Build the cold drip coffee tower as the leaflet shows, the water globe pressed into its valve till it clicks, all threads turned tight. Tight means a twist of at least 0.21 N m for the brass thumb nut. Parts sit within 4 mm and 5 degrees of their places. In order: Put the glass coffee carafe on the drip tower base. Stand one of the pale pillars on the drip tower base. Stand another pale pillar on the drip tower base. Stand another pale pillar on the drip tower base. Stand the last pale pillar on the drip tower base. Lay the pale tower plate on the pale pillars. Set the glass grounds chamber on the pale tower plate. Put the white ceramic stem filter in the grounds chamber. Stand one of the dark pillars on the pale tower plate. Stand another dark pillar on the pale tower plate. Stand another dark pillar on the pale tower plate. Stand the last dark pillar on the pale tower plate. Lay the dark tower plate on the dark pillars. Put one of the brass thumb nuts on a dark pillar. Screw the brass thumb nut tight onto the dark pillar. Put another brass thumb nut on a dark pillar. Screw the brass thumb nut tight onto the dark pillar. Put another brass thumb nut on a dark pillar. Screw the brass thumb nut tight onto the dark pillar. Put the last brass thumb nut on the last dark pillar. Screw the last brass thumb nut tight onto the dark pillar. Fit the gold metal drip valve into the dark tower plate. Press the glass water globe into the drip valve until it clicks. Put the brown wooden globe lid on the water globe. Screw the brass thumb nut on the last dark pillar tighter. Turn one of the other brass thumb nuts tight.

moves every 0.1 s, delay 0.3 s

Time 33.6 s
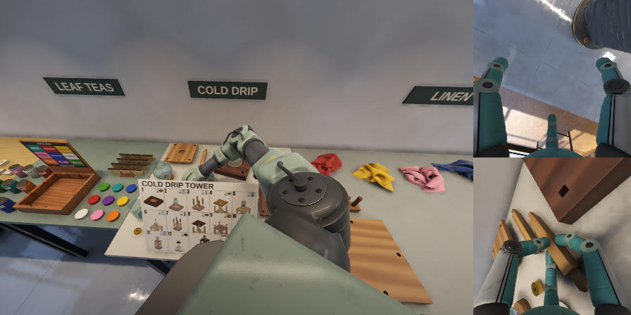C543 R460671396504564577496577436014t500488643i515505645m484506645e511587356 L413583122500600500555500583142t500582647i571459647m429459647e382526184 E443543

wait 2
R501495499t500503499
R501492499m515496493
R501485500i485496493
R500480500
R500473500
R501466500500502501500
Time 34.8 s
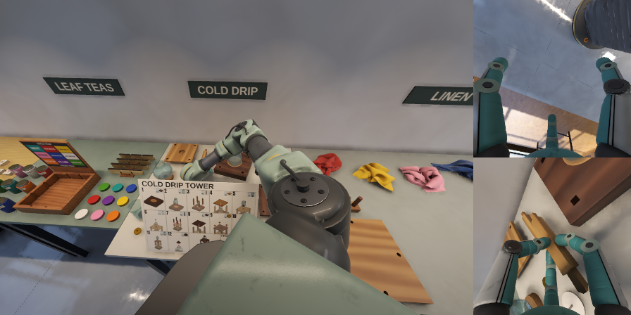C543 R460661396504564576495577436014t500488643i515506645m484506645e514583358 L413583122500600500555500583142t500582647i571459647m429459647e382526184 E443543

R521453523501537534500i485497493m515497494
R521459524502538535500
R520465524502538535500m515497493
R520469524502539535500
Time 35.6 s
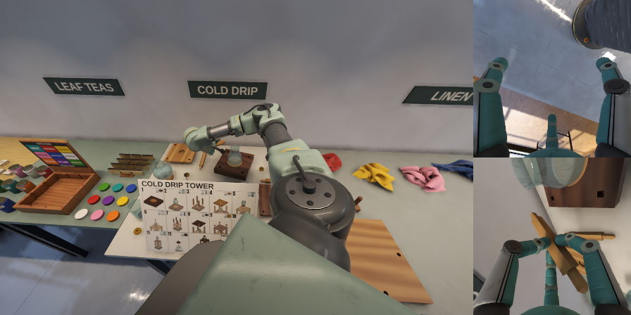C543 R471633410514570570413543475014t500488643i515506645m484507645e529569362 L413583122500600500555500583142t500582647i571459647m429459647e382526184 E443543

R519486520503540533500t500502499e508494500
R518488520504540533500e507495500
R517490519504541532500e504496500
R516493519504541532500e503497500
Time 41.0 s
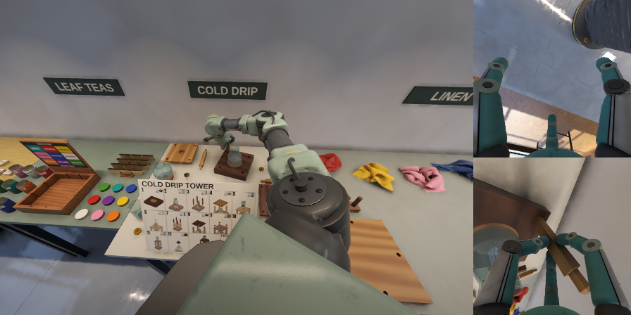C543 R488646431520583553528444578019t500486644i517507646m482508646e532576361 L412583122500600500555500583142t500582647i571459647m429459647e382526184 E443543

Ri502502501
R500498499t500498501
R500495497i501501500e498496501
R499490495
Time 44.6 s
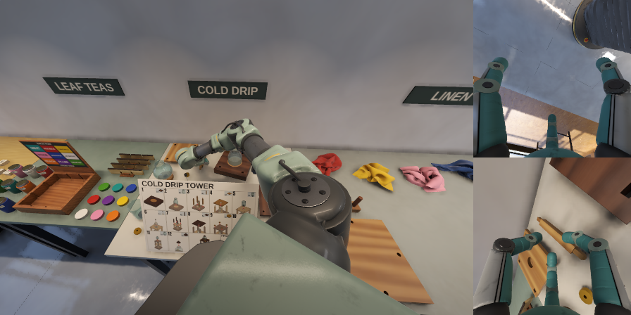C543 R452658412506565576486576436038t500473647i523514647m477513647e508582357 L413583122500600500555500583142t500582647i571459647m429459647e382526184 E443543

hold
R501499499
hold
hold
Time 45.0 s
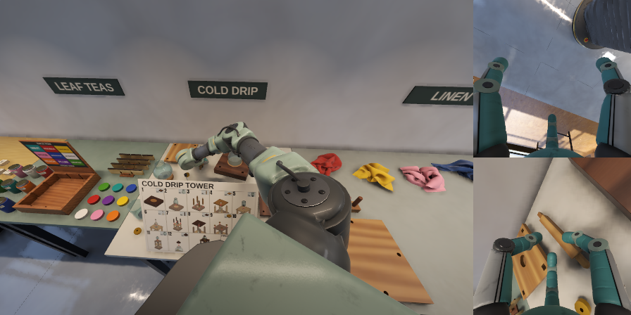C543 R450661415504565576496576436038t500473647i523514647m477513647e505584356 L413583122500600500555500583142t500582647i571459647m429459647e382526183 E443543

R501499498
hold
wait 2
R502509500501501500500
R502518501
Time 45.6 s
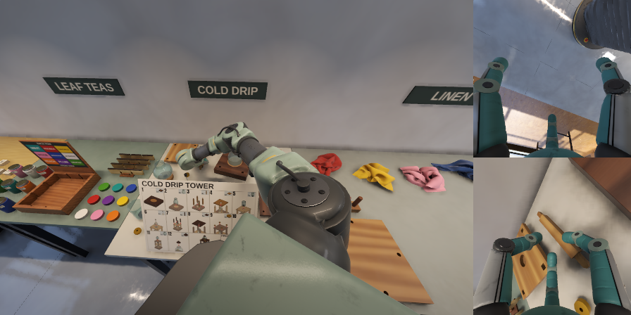C543 R450661415504565576496576435038t500473647i523514647m477513647e505584356 L413583122500600500555500583142t500582647i571459647m429459647e382526183 E443543

R501519500
R501512501
R501509500
R501509500
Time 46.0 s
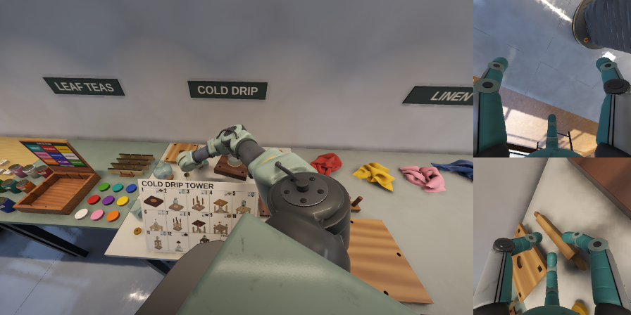C543 R450665415505564577496577436038t500473647i523514647m477513647e504585355 L413583122500600500555500583142t500582647i571459647m429459647e382526184 E443543

R501509499
R501508499
hold
hold
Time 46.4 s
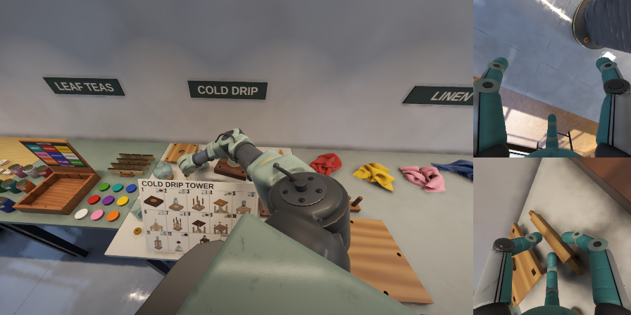C543 R450669415505564577496577436038t500473647i523514647m477513647e502588353 L413583122500600500555500583142t500582647i571459647m429459647e382526184 E443543

hold
Rt500505500i496499500m504498500
Rt500512500i490495500m510495500
Ri490495500m510495500
Rt500504498i495497498m505497498
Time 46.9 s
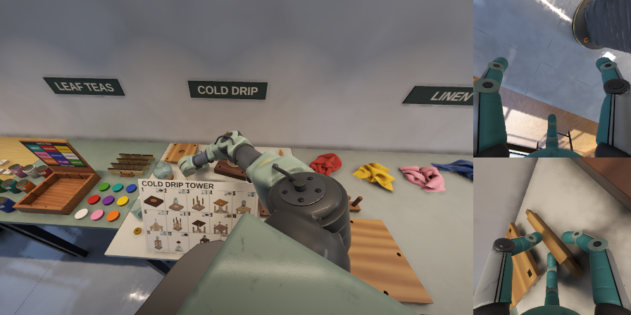C543 R450670415505564577496577436037t500473647i524513646m477513647e501590352 L413583122500600500555500583142t500582647i571459647m429459647e382526184 E443543

Rt500506497i491495496m510495495
Rt500508495i486493492m515492491
Rt500509496i485493493
Ri486494493
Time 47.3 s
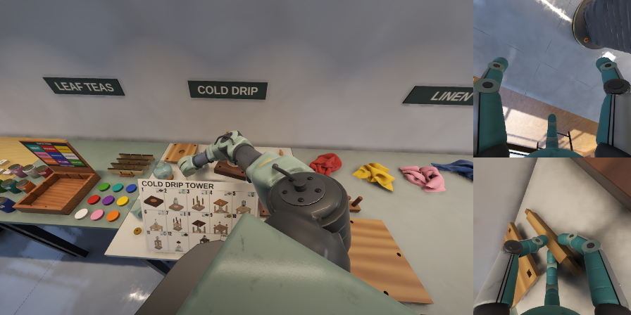C543 R450671415505564577496577436020t500484646i517509647m484509647e501590352 L413583122500600500555500583142t500582647i571459647m429459647e382526183 E443543

Rt500505498m515495493
Ri486495493
hold
hold
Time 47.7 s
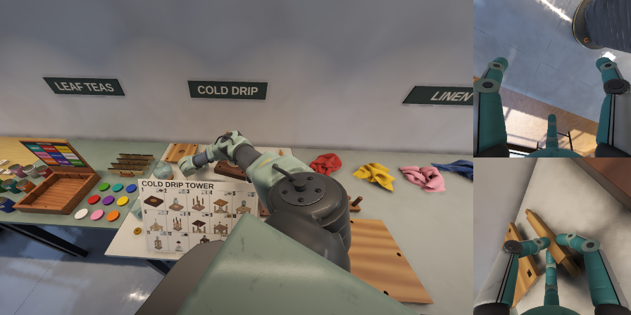C543 R450671415505564577496577436014t500488644i516507646m485506646e501590352 L413583122500600500555500583142t500582647i571459647m429459647e382526184 E443543

Rt500504498m515495492
Ri485495493
R501496499
R501492499
R501485499
R501479499
R501473499i485496492e504483508
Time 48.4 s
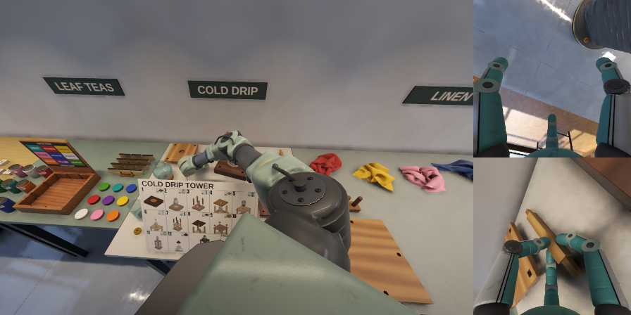C543 R450671415505564577496577436014t500488644i516507646m485506646e501590352 L413583122500600500555500583142t500582647i571459647m429459647e382526184 E443543

R502466500m515496492
R505451500501500499500
R510436501502500499500
R516426501504505504500m516497493
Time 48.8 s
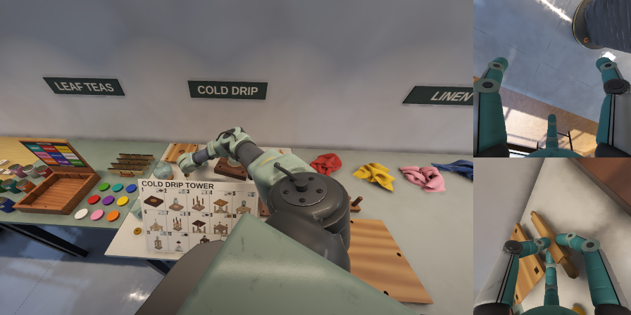C543 R450665415505564577496577436014t500489643i516507646m485506645e503587354 L413583122500600500555500583142t500582647i571459647m429459647e382526183 E443543

R522423501506511511500
R529425501508520521500i484497493e536471511
R534429502511526529500t500503499e538476508
R539438503513530535500m516496492e536480506
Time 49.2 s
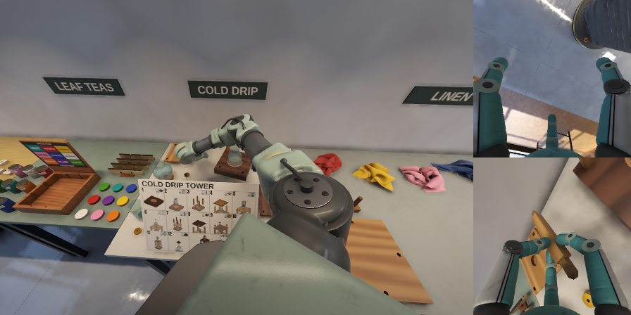C543 R452647416505563578495578438014t500489643i516506645m485506645e511576359 L413583122500600500555500583142t500582647i571459647m429459647e382526183 E443543

R542448503514531538500t500502499e537488503
R543457503514531541500m517497492e537492501
R543465503513531543500
R542472503511531544500
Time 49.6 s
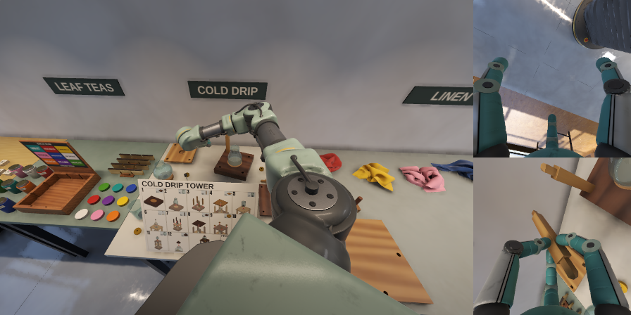C543 R462625416509556582459577452014t500489643i516507645m485506646e524568363 L413583122500600500555500583142t500582647i571459647m429459647e382526183 E443543

R542478502510530545500
R541483502509530545500
R540487502508530545500i483497492
R538490503506530545500m517497491
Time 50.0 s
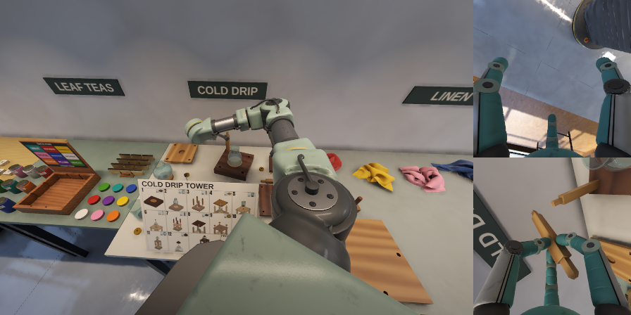C543 R476612418514549586416552484014t500489643i516507645m485507646e536565362 L413583122500600500555500583142t500582647i571459647m429459647e382526184 E443543

R537493503504531545500t500501499
R536496502502531545500i484497493
R535499502501532544500t500501500m517497492
R534502502500533542500
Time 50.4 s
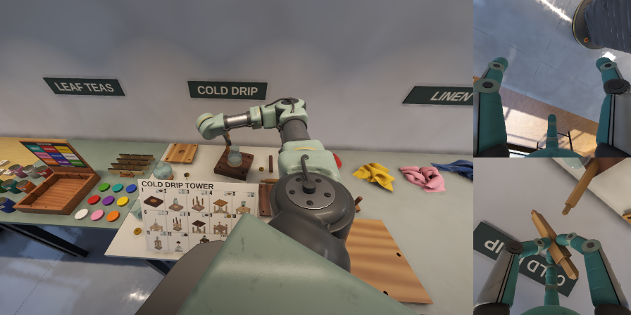C543 R489608419518549585402505518014t500489643i516507645m485507646e547564361 L412583122500600500555500583142t500582647i571459647m429459647e382526184 E443543

R533504502499533541500i484497492
R532507502498534540500i483497492
R530509502497535539500
R529512502495536538500
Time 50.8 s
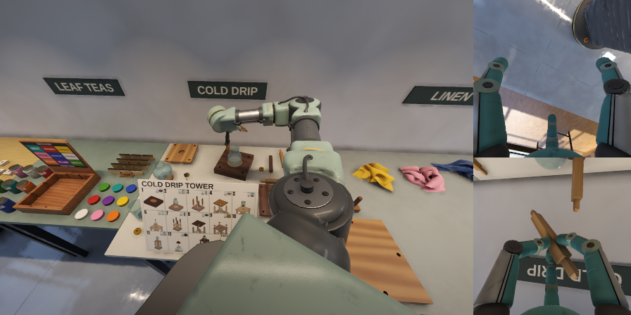C543 R500608420521557579423459550014t500489643i516507646m485507645e556562359 L412583122500600500555500583142t500582647i571459647m429459647e382526184 E443543

R529515502494536536500
R529522501492535533500
R528530501491532529500
R522537500492523521500m518498492
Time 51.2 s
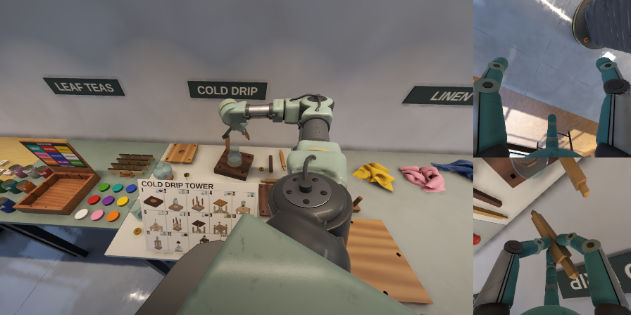C543 R510612420521569569471437572014t500489644i516507645m485507646e563560356 L412583122500600500555500583142t500582647i571459647m429459647e382526184 E443543

R515539499493513512500t500501500
R508529498
Rt500500499
R502505499500500501500
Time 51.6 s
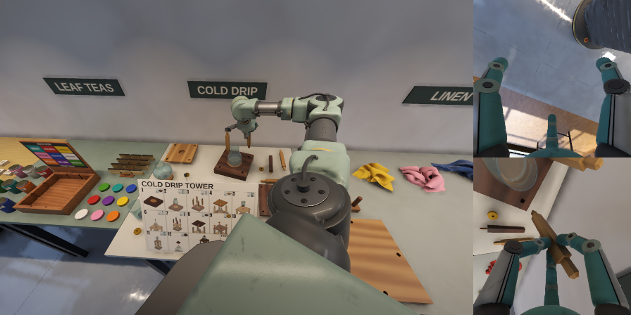C543 R519621421518582554520443579014t500489644i516507645m485507646e568559354 L412583122500600500555500583142t500582647i571459647m429459647e381526184 E443543

Rt500499500i483498492
hold
Rt500500501
hold
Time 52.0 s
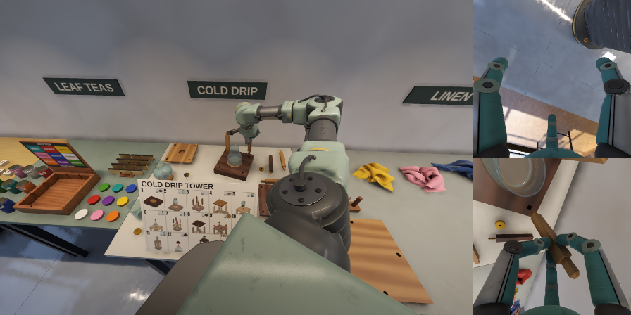C543 R521629420517585550527447580014t500489643i516507645m485507646e568560354 L412583122500600500555500583142t500582647i571459647m429459647e382526184 E443543

hold
R500497498
R499497498
Rm518498491
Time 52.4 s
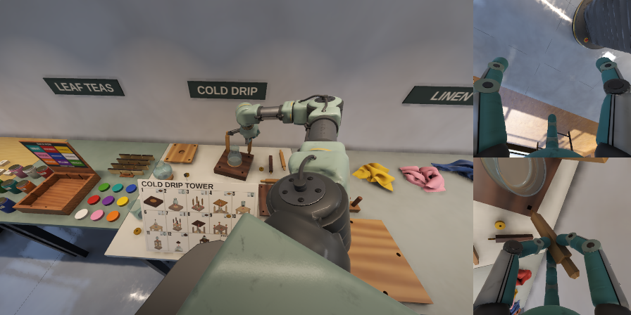C543 R521629420516585551527447580014t500488644i516507645m485507646e568560354 L412583122500600500555500583142t500582647i571459647m429459647e381526184 E443543

R500497499
hold
hold
hold
R500503499
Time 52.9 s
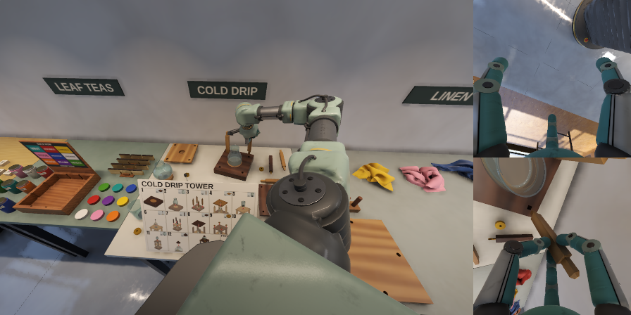C543 R521629420516585551527447580014t500488644i516507645m485507646e568560354 L412583122500600500555500583142t500582647i571459647m429459647e381526184 E443543

R500507498
R500511498
R500510498
R500508498
R500505498
hold
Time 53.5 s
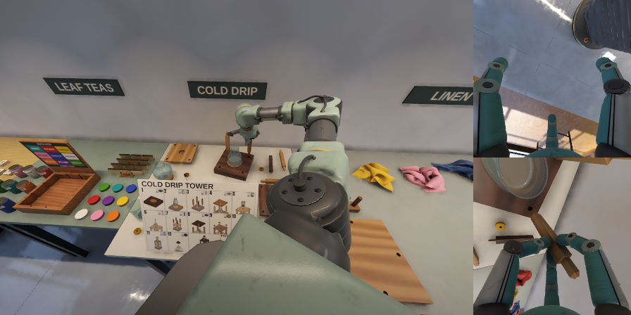C543 R521631420516585551527447580014t500488644i516507645m485507646e568560354 L412583122500600500555500583142t500582647i571459647m429459647e381526184 E443543

hold
hold
hold
hold
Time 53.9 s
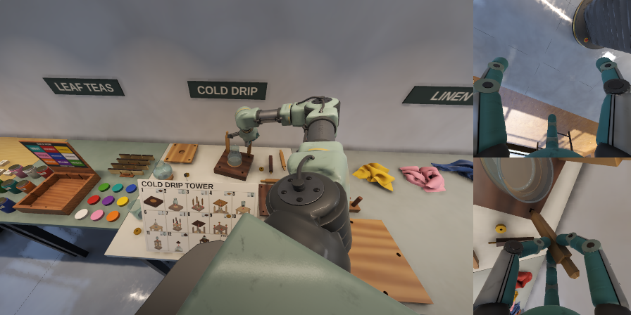C543 R520634420516585551527447580014t500488644i516507645m485507646e567561354 L412583122500600500555500583142t500582647i571459647m429459647e381526184 E443543

R500499498
R500501498
R500504498
R501506499i483499492
R501508499
R501509499t500499500
R501510499
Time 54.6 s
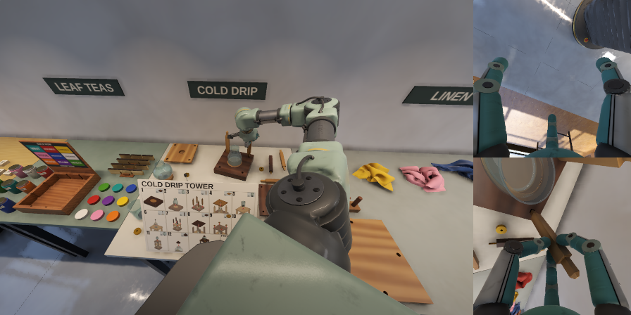C543 R520635420516585551527447580014t500488644i516507645m485507646e567561354 L412583122500600500555500583142t500582647i571459647m429459647e381526184 E443543

R501511499
R501510499t500506497i486493493m513494493
R500508498t500506497
R500505498i486494493m514494493
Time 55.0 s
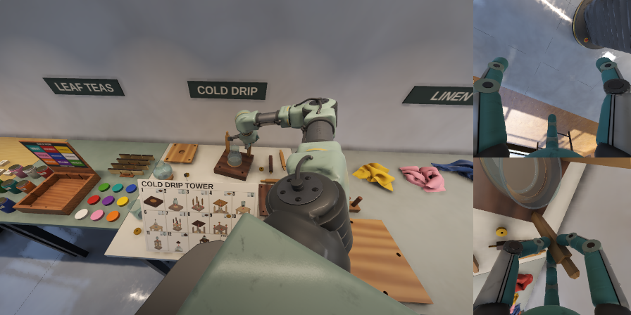C543 R520638420516585551527447580015t500488644i516508645m486507645e566562355 L412583122500600500555500583142t500582647i571459647m429459647e381526184 E443543

R500503498t500504498
Ri486496493
R500500499
hold
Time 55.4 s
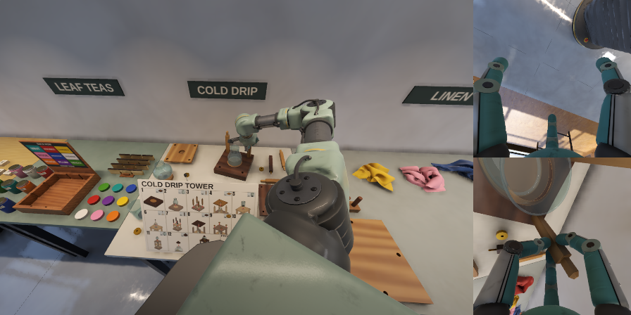C543 R520641420516585551527447580014t500489643i516506645m485506645e566563355 L412583122500600500555500583142t500582647i571459647m429459647e381526184 E443543

hold
Rt500502499i489497495m512497495
Rt500501500i496499499m504499499
Rt500499500i501500500m499500500
Rt500498500i502501500m498501500
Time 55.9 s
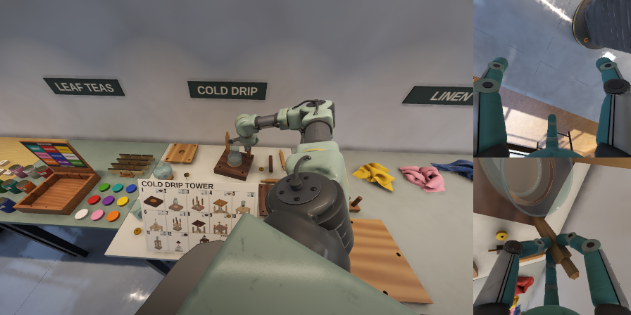C543 R520642420516584551527446580013t500489643i516507645m485506645e565563355 L412583122500600500555500583142t500582647i571459647m429459647e381526184 E443543

Rt500496500i502501499m497501499
Rt500495501i503502500m497502500
Rt500490502i506505501m494505501
Rt500489502i504505501m495505501
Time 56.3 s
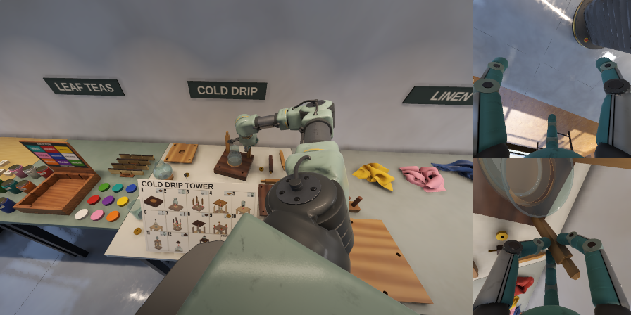C543 R520642420516585551527447580017t500488643i518508646m483507646e565563355 L412583122500600500555500583142t500582647i571459647m429459647e381526184 E443543

Rt500491502i503504501m496505501
Rt500495501
Rt500497501
R500495497
